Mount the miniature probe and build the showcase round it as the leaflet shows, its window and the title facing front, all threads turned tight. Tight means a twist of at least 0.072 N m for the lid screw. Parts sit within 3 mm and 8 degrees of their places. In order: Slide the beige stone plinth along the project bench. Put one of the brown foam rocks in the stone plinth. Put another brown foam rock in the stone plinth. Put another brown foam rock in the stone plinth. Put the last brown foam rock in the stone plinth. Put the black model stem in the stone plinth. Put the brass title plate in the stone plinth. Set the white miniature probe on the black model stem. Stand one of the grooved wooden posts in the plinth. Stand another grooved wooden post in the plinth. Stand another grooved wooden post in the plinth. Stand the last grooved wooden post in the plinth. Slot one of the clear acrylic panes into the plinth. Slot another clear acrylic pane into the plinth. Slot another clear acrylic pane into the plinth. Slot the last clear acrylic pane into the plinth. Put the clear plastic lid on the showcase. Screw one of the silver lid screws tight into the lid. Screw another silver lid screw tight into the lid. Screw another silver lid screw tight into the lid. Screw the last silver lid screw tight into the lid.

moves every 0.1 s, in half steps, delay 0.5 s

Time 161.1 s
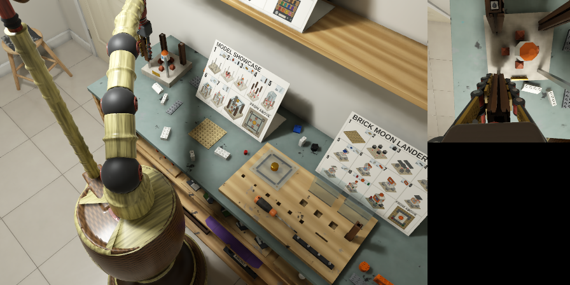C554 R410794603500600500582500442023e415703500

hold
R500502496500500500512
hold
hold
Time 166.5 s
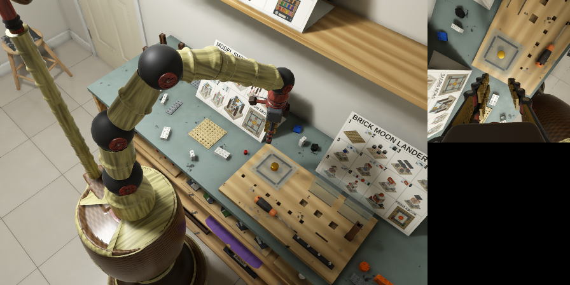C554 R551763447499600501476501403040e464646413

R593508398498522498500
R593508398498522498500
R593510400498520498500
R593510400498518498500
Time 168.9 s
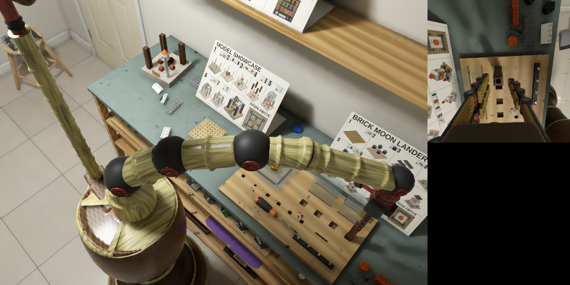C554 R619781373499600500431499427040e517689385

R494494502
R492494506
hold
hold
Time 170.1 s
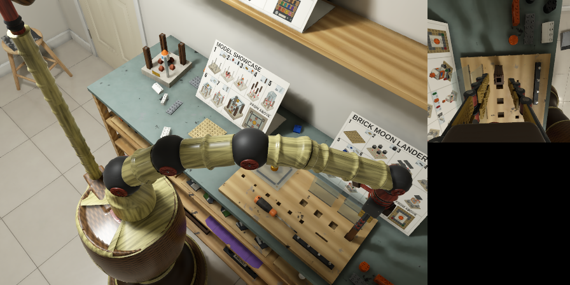C554 R619781373500600500431500427040e516688385

R496582500
R496564500
R496546500500500498471
R496522500
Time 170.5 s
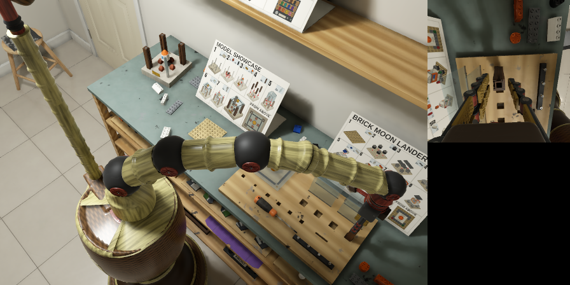C554 R619794374500600500431500427040e518694385

hold
R498496500
R498496500
hold
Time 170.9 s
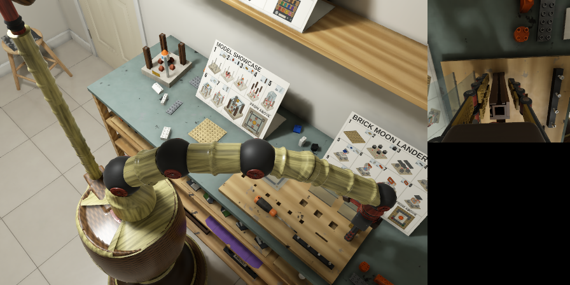C554 R619809374500600500431500427040e521701385

hold
hold
hold
R496474502
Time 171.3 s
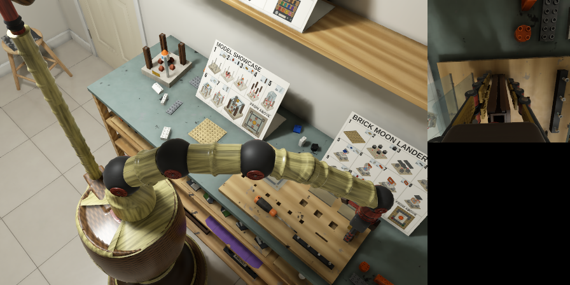C554 R619811374500600500431500427030e521701385

R494450504
R481430515500496500500
R458432532500490502500
R435440557498486500500
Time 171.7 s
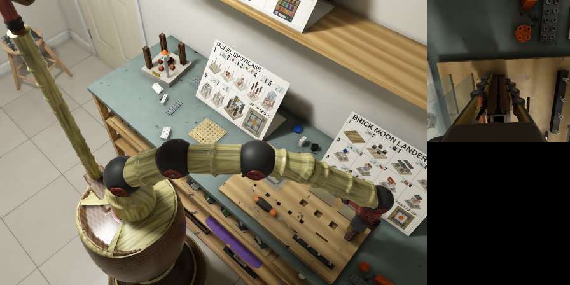C554 R619811374500600500431500427023e521701385

R418448578500484500500
R410458590500482502500
R410464592500480504500
R410470594500480504500
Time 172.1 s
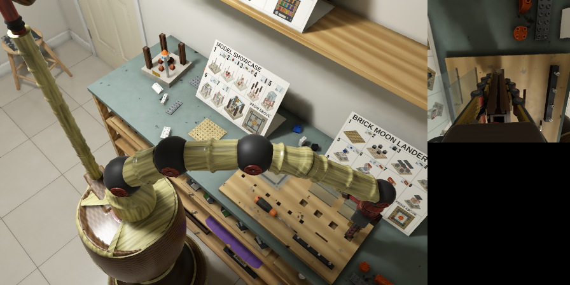C554 R615800377500600500433500425023e517691387

R412472594502480502500
R411472596502478502500
R409472596502478502500
R409472598500478502500
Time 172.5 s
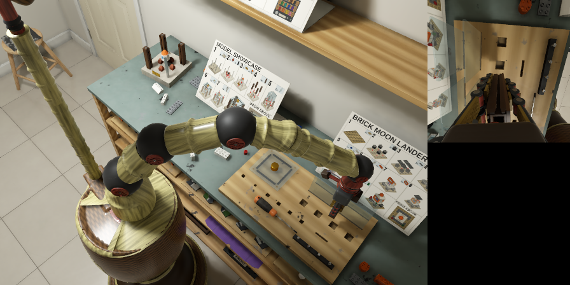C554 R598791394501600499444500417023e503673396

R411474598500478502500
R413474598502476502500
R413476598502476502500
R413476598502476502500
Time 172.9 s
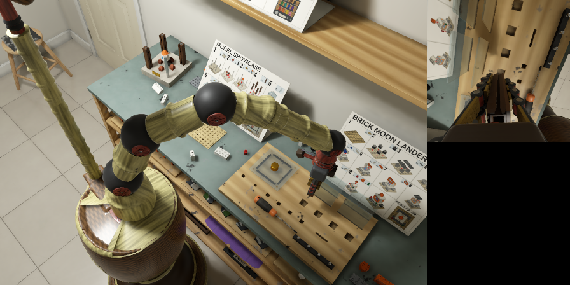C554 R580786414501600499457500410023e490662404

R413476600502476502500
R413476600502474502500
R413478600500474502500
R413478600500474502500
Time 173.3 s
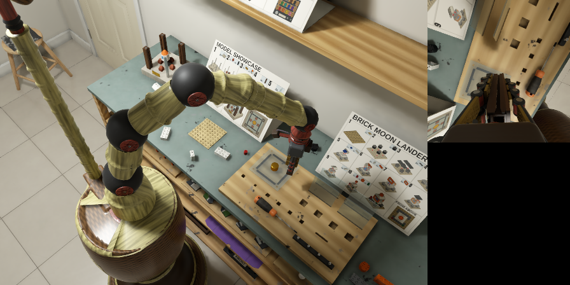C554 R562782435501600499472500404023e477654412

R413478600502474502500
R415478598502474502500
R415478598502474502500
R417478600502474502500
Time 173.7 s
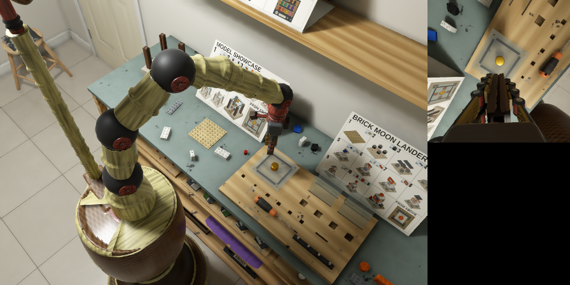C554 R545777455501600499490499401023e465649418

R415480600502474502500
R415480600502474502500
R417480598502474502500
R417480598502474502500
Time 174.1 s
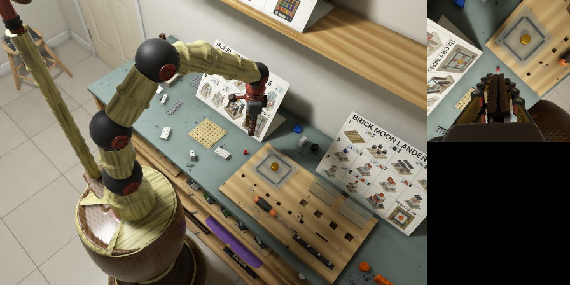C554 R527773476501600499509499400023e456646423

R417480600502474502500
R417480600502476502500
R417480600502476502500
R417482600502476502500
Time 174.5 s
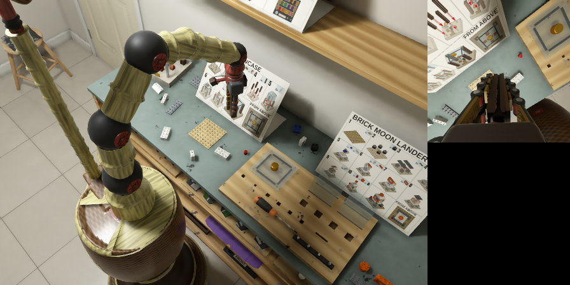C554 R509770497501600499527499404023e449646430

R417482600502476502500
R417482600502476502500
R417482602502476502500
R417484602502476502500
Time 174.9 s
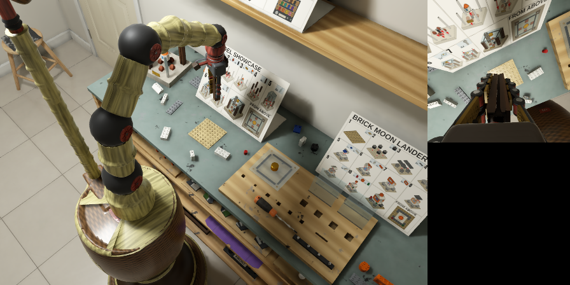C554 R492767518501600499543499410023e445647439

R417488600502478502500
R415488600502480500500
R415488600502480500500
R415490602502480500500
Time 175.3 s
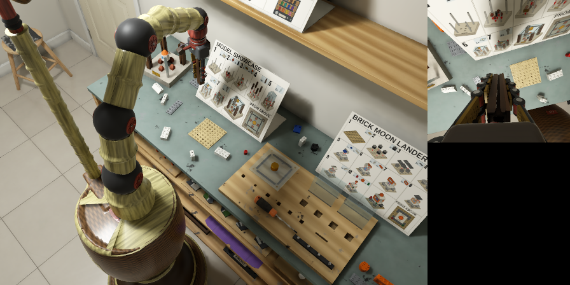C554 R475763540500600499558499419023e440651450

R417494600502480502500
R421502596502482502500
R428510591502484502500
R445524568502486500500
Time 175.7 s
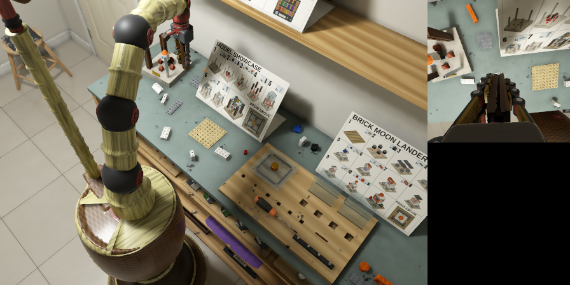C554 R458762561501600499570499429023e435658464

R464532542502490500500
R483526517
R496512502
R500504496
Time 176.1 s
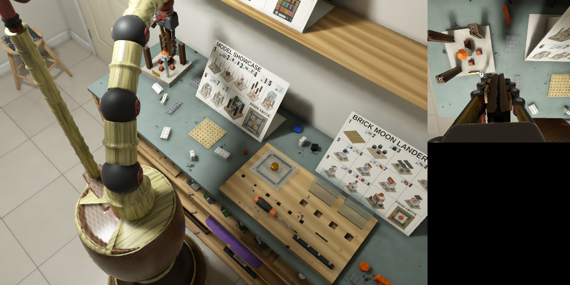C554 R441762582500600498579499438023e429671480

hold
R500498498
hold
hold
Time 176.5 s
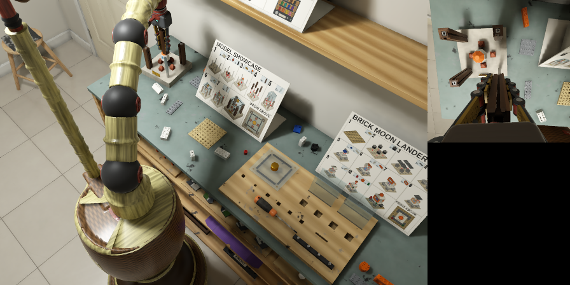C554 R436768588500600499581499442023e427677485

hold
R502494494
R502496492
R502496492
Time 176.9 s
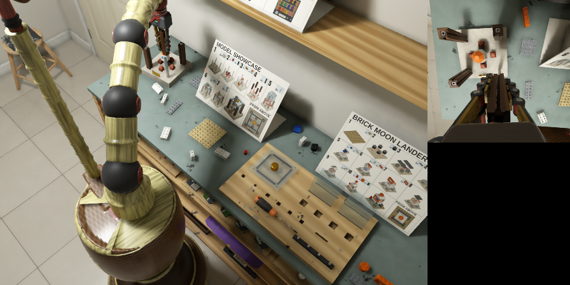C554 R437769588500600499581499442023e427677485

hold
hold
R500496496
hold
R496496490502498500500
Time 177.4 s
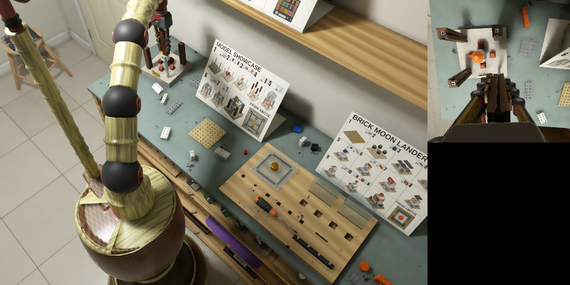C554 R437769587500600499581499442023e427676484

R491496484504498498500
R489498479
R491500484
R494504490
R498506496
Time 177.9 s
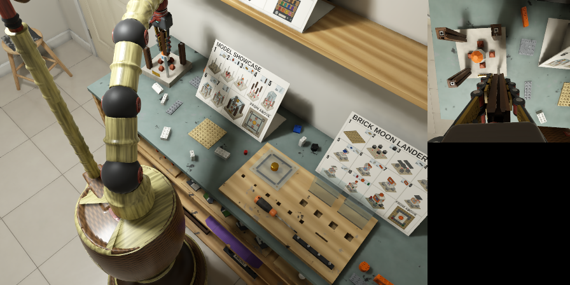C554 R437769587500600499582500442023e427676484

R500510498
R500510496
R500506496
R498500496
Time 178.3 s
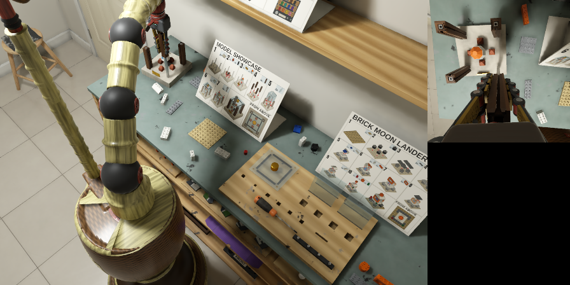C554 R435770584501600501582500442023e426673481

hold
hold
R500500496
R500522496
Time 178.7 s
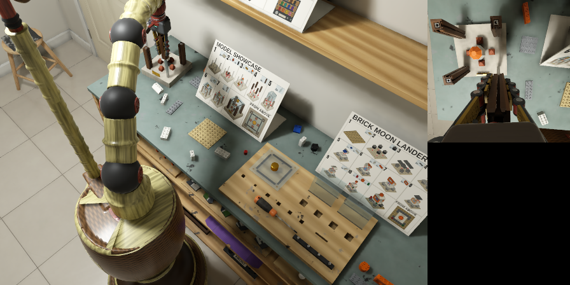C554 R435772584501600501582500442023e426674482

R500550496
R500574496
R500586496
R500588496
R500584496
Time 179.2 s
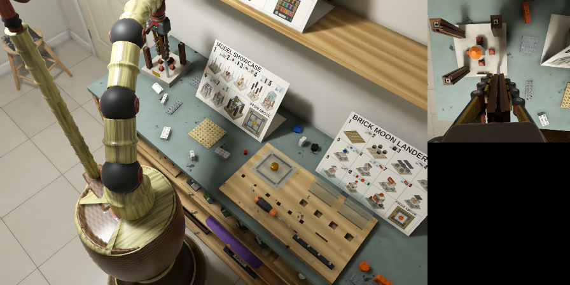C554 R435774584501600501582500442023e426675482

R500568496
R500550496
R500524496
hold
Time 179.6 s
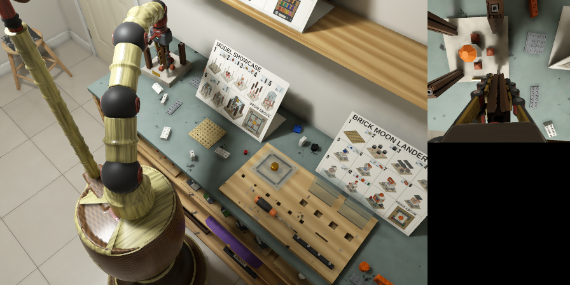C554 R435792584501600500582500442023e427681486

R500498496
hold
R500498496500500500512
hold
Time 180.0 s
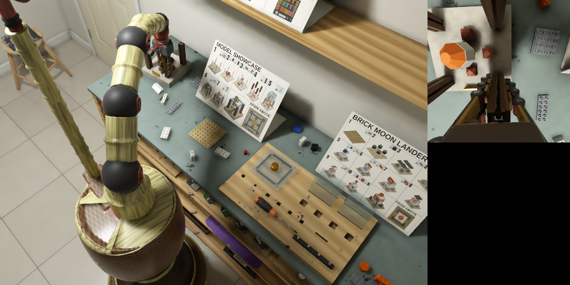C554 R435804584501600501582500443023e427687489

hold
hold
hold
hold
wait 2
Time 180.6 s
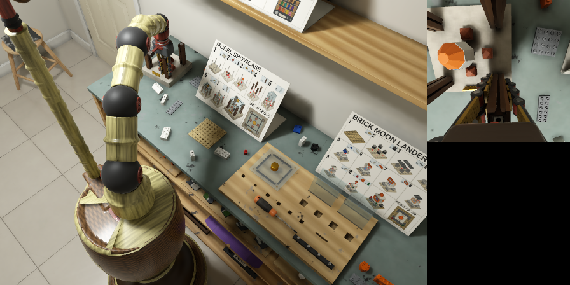C554 R435804584500600501582500443023e427687489

hold
hold
hold
hold
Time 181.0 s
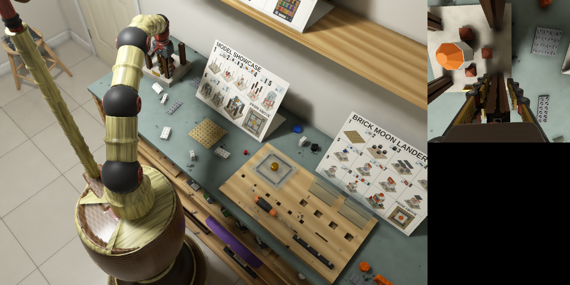C554 R435804584501600501582500443035e427687489

R498496498
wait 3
R500476498
R500454498
R500420498
R500400496500500500487
R500382496
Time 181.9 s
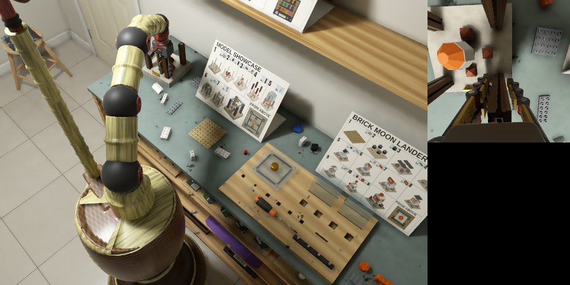C554 R435804584501600501582500443035e427687489

R502384492
R523400475500506500500
R548424452500512500500
R575448427500516500500
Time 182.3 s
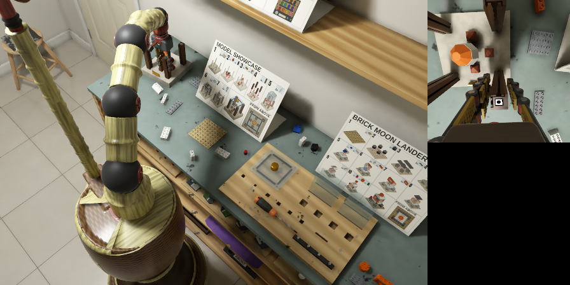C554 R435790585501600501582500443035e427680486

R590464412500518500500
R599476402498522500500
R599480402498522500500
R599486404498522500500
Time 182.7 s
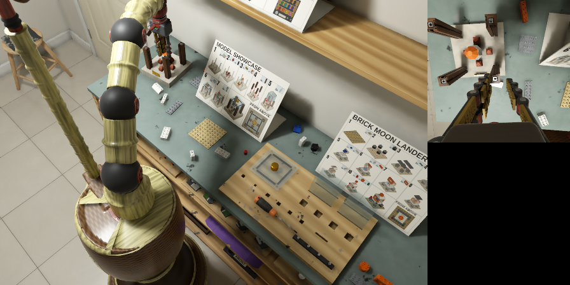C554 R440770580501600501579500439025e428670478

R599488404498524500500
R601490403498524500500
R601492403500524500500
R601494403500526500500
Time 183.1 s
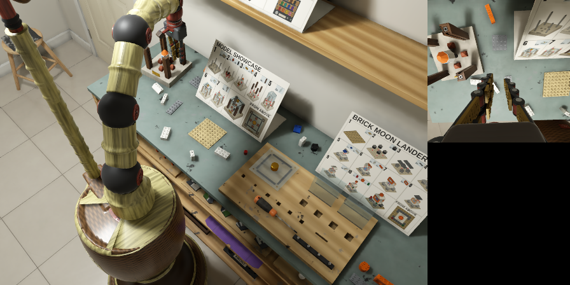C554 R460765561501600502570501428022e436658463

R601494403498526498500
R601494403498526498500
R601496403498526500500
R601496405500528500500
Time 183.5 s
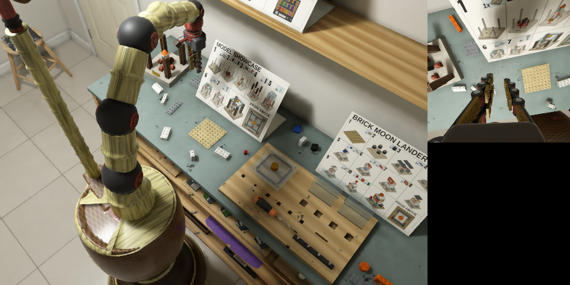C554 R480763542500600502557502418022e443652451

R601496403498528498500
R601496403498528498500
R601498403498528498500
R603500403500528498500
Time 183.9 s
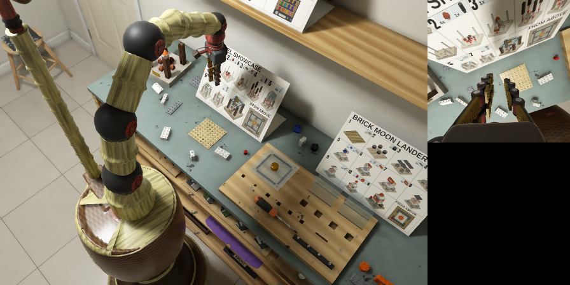C554 R501763522500600502540502408022e449648440

R603500405500528498500
R601500403498528500500
R601500403498528500500
R603500405500528498500
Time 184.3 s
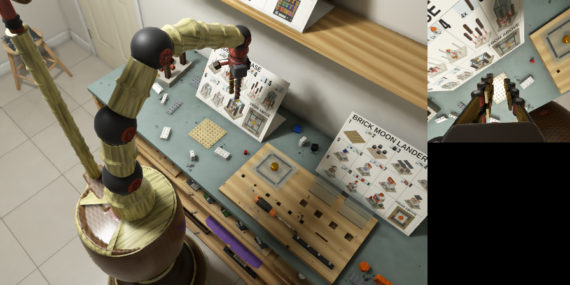C554 R522763502500600502521502402022e455647432

R603502405500528498500
R601502403498528498500
R601504403498528498500
R601504405500528498500
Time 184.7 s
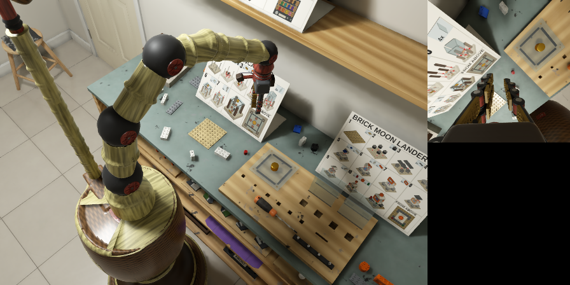C554 R543763482500600502501502400022e464649426

R603504405500528498500
R603506405498526498500
R601508405498526498500
R598508406500526498500
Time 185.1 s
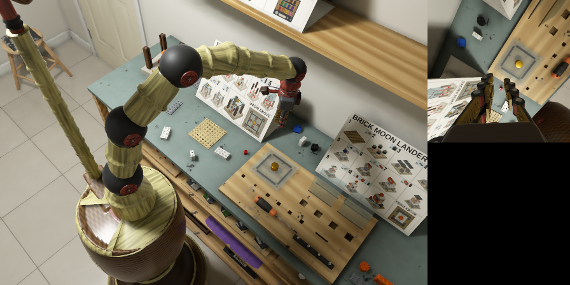C554 R564764462500600502481502402022e475653421

R598508406500524498500
R600510407500524498500
R600512407498524498500
R598516406498522498500
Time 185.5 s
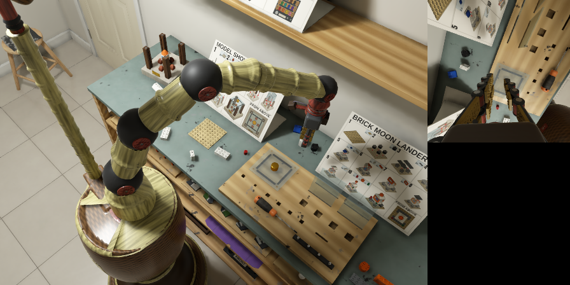C554 R585766442500600502462502407022e489660415

R596518410498520496500
R588524416500518496500
R582526424500518496500
R563536439500516498500
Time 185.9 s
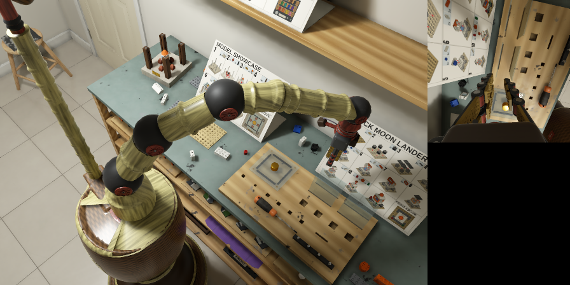C554 R606768422500600503447503416022e504672407

R544544458498512498500
R521540479
R506524494
R496508502
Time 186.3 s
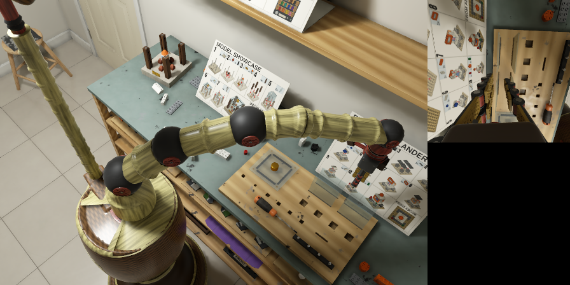C554 R625773404501600503435503424022e519691399

R494502502500500498500
hold
hold
hold
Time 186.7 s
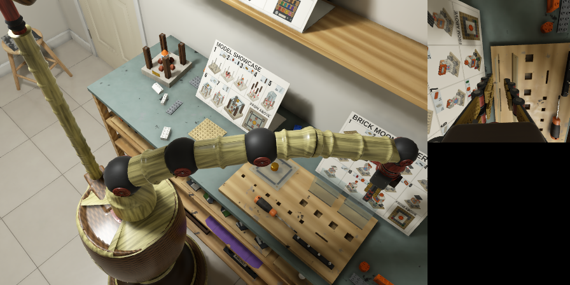C554 R632782398502600502431503427022e525703396

hold
R494494502
R490494504
R490496504
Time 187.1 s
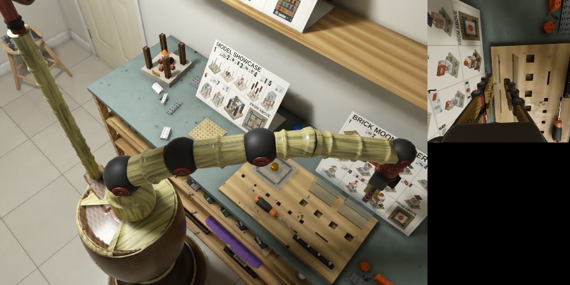C554 R632782398502600502431503427022e525703396

R492496504
hold
hold
R496500500
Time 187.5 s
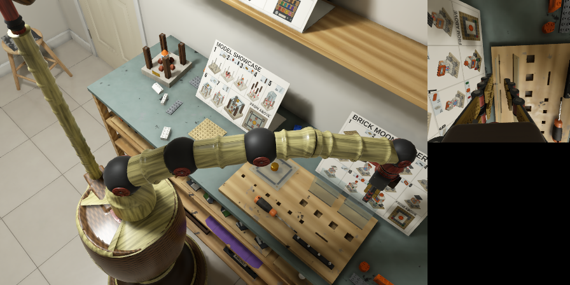C554 R631782398502600502431503427022e524702397

R496516500
R494538500
R494562500
R496574500
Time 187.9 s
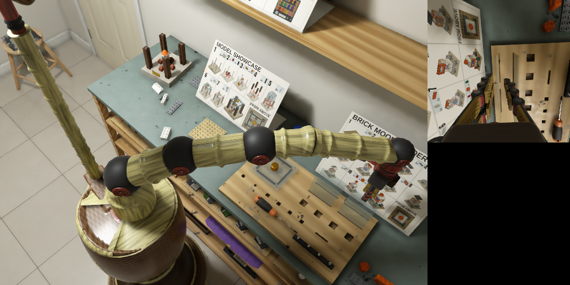C554 R631782399502600502431503427022e524702397

R496580500
R498574502
R496560502
R496540502500500498478
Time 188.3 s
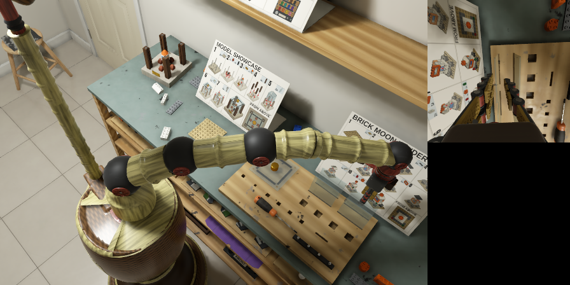C554 R631790399502600502431503427022e525704397

R494520500
R496506500
hold
hold
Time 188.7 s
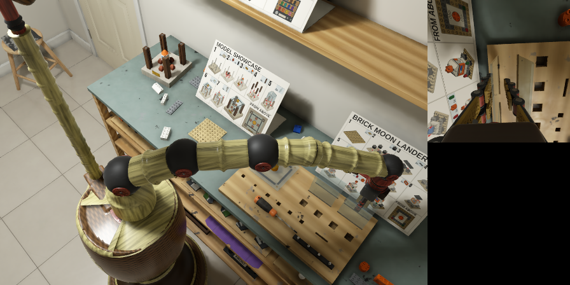C554 R631806399502600502431503427022e527712397

hold
hold
hold
hold
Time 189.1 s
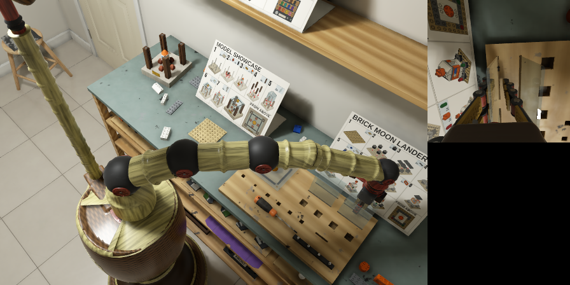C554 R631810399502600502431503427009e527713397

R494472500
R492446500
R488412499500490500500
R478396505500480500500
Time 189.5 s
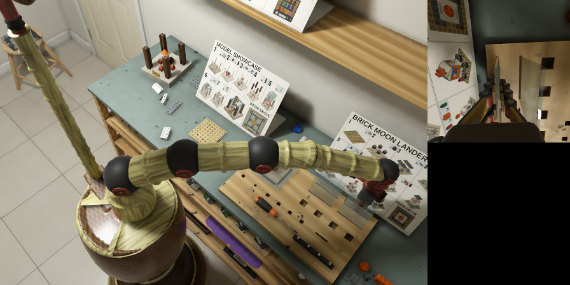C554 R631810399502600502431503427002e527713397

R457386520500472500500
R434390539500468500500
R413404556500464502500
R403422570500462502500
